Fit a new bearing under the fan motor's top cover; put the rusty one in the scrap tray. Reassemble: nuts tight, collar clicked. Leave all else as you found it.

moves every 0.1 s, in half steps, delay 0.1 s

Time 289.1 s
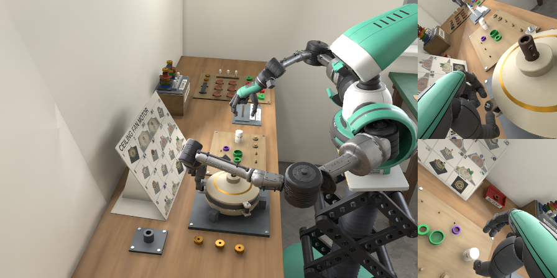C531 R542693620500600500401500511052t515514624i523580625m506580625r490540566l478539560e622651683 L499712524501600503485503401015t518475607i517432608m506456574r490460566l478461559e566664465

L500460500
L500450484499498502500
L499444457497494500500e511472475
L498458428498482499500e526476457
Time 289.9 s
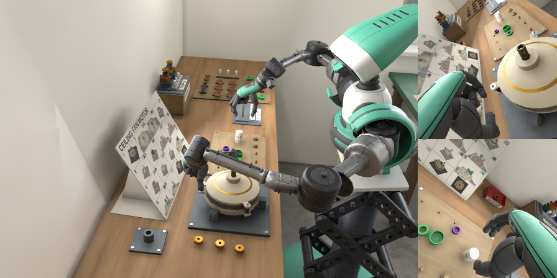C531 R542693620500600500401500511052t515514624i523580625m506580625r490540566l478539560e622651683 L499699504500600502510502401015t517475607i517432608m506456574r490460566l478461559e575658451

L496512392498436499500e566492446
L496528408497446500500
L497558432497458500500
L498570462500474500500
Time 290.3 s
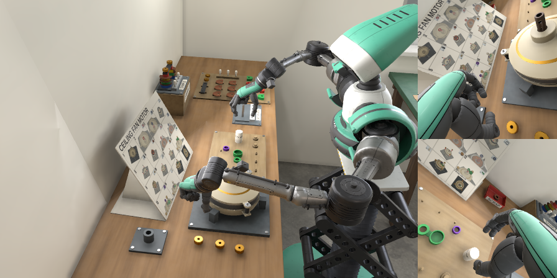C531 R542693620500600500401500511052t515514624i523580625m506580625r490540566l478539560e622651683 L498703482500600500553500415015t517475607i517432608m506456574r490460566l478461559e589657440

L499564486
L500544497
L500520500499500502500
hold
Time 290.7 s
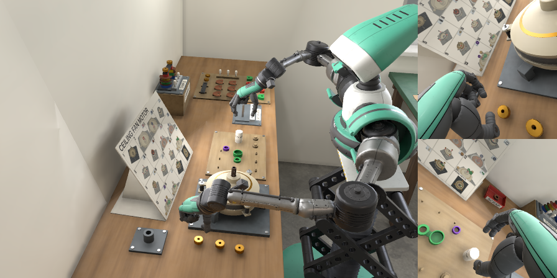C531 R542693620500600500401500511052t515514624i523580625m506580625r490540566l478539560e622651683 L498716477500600500562500422015t517475607i517432608m506456574r490460566l478461559e591660439

hold
hold
Lt500502504i499496506m500500505
Lt500512513i500484515m499496522
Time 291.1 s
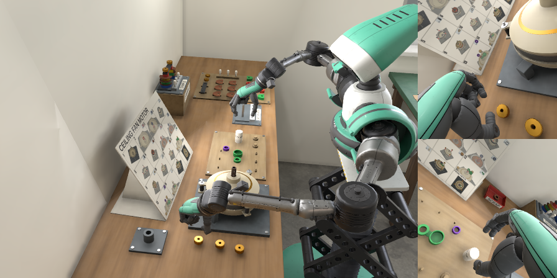C531 R542693620500600500401500511052t515514624i523580625m506580625r490540566l478539560e622651683 L498716476500600500563500422015t517475607i517432608m506457574r490460566l478461559e592660439

Lt499525517i503472516m498473543
Lt500531512i506470509m499448544
Lt499525503i506481501m500445526
Lt498513499i504492499m502463507
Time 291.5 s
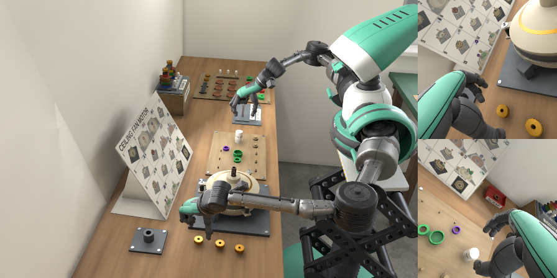C531 R542693620500600500401500511052t515514624i523580625m506580625r490540566l478539560e622651683 L498716476500600500562500422079t517504625i521399625m504420624r490460566l478461559e592660439

Lt498505499m502484500
Li501499500
L502500501t500498501i500506501m500503500
L502504501t500492501i500511501m500510500
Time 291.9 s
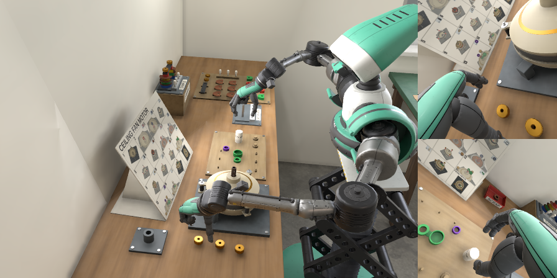C531 R542693620500600500401500511052t515514624i523580625m506580625r490540566l478539560e622651683 L498716476500600500562500422096t515512623i524395624m507395626r490460566l478461559e592660439

L500506500t500489501i500512501m500511500
L500508500t500487501i500511500m500511500
L500508500i500511500m500511500
L500510500i500510500m500512500
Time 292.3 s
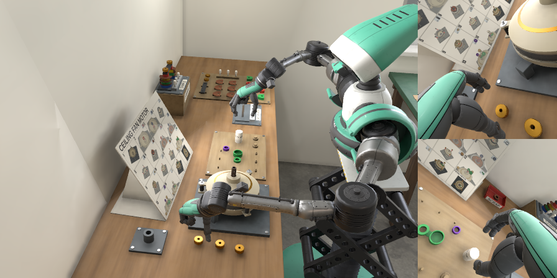C531 R542693620500600500401500511052t515514624i523580625m506580625r490540566l478539560e622651683 L498718477500600500562500422074t515498627i524410626m506408626r490460566l478461559e591660439

L500510500t500497498i500511500m500512500
L502508501t500493499i500505500m500511500
L502508501t500490500i500505500m500505500
L500508500t500489500i500504500m500503500
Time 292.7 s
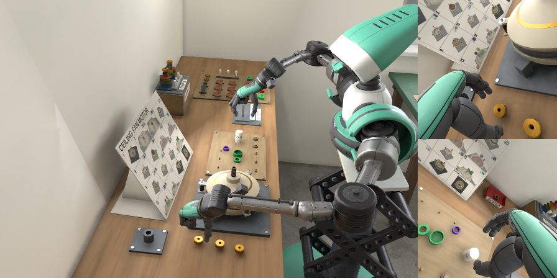C531 R542693620500600500401500511052t515514624i523580625m506580625r490540566l478539560e622651683 L498720477500600500563500422054t515492624i524421626m506423626r490460566l478461559e591661439

L500508500t500488499i500508499m500507498r500500499l501500499
Lt499500500i500502500m500501500r501500500l501500500
Lt500499500i500499500m500499500r501500500
Lr500500501l500500501
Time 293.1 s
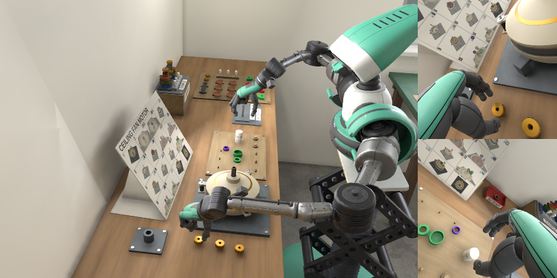C531 R542693620500600500401500511052t515514624i523580625m506580625r490540566l478539560e622651683 L498721477500600500562500422041t515483624i524426625m506427625r490460566l479461559e591661439

Lr499500500
L500502500t500498500i500501500m500501500
L502516501t500495499i500503499m500503499r500500499
L503530500t500499500i500501500m500501500r501500500
L503534500r501500500
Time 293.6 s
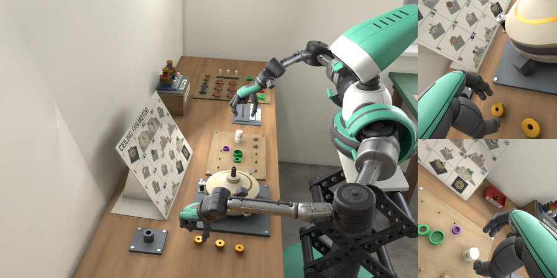C531 R542693620500600500401500511052t515514624i523580625m506580625r490540566l478539560e622651683 L498723477500600500562500422039t515480624i524426625m506426625r490460566l479461560e591662439

L503528500r499500500
L503516500r499500500
hold
hold
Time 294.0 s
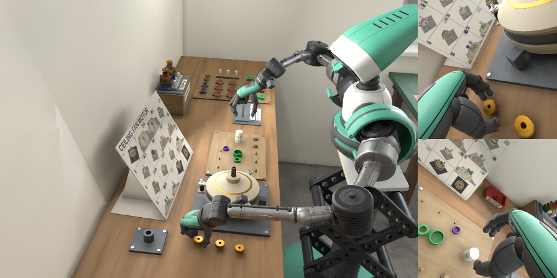C531 R542693620500600500401500511052t515514624i523580625m506580625r490540566l478539560e622651683 L499729477500600500562500422039t515481624i524426625m506426625r490460566l479461560e591664439

Lt500497500i500503500m500503500
Lt500495500i500505500m500505500
Lt500495500i500505500m500505500
Lt500496500i500505500m500505500
Lt500496500i500505500m500505500
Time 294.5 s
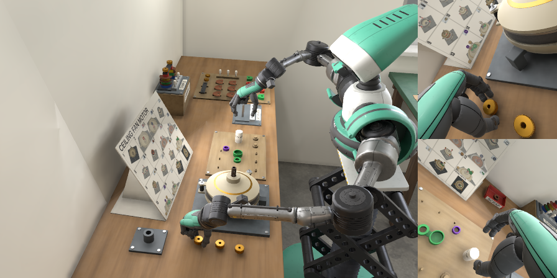C531 R542693620500600500401500511052t515514624i523580625m506580625r490540566l478539560e622651683 L499729477500600500562500422031t515476624i524430626m506430625r490460566l479461560e591664439

Lt500496500i500505500m500505500
Lt500496500i500506500m500505500
Lt499500500i500506500m500501500
Lt500496499i500502499m500501499
